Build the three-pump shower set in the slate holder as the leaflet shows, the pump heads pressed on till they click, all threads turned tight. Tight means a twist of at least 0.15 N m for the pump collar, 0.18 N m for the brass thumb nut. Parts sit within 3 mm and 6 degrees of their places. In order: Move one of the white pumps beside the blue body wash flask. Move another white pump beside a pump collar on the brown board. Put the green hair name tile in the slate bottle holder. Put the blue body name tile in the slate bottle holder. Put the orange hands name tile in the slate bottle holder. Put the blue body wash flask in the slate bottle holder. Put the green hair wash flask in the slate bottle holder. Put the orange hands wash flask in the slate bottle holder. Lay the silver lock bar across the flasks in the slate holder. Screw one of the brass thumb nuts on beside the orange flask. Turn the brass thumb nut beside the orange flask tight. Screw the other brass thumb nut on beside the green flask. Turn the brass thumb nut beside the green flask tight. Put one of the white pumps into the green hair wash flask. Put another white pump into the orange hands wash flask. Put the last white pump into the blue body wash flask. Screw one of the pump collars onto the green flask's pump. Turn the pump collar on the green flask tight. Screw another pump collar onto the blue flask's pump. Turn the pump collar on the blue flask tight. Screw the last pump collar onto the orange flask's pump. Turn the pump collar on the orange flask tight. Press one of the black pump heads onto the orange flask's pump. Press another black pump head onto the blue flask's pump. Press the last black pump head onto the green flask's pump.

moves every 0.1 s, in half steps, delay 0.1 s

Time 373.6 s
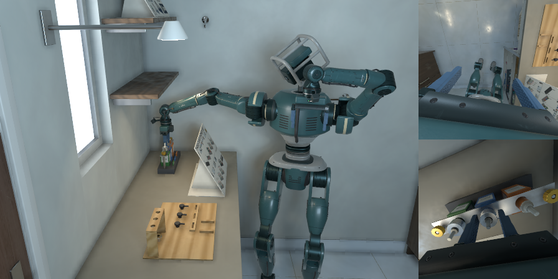C520 R432690755499600499506501600042e505614750 L600610586500600500405500532110e673567599

R500502500500394500500
R500502500500394500500
R500500500500396500500e503512505
R500498500500394500500
R500500500500394500500
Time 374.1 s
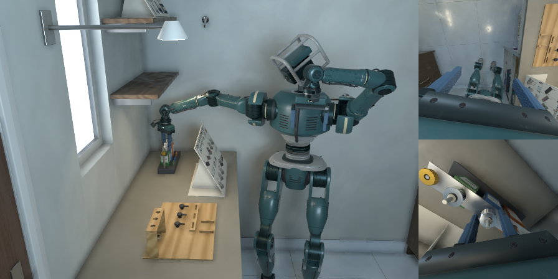C520 R432690755499600498420500560042e505616751 L600610586500600500405500532110e673567599

R500500500502394500500
R500500500500394500500e502510500
R500500500500394500500
R500500500500396500500
R500500500500410500500
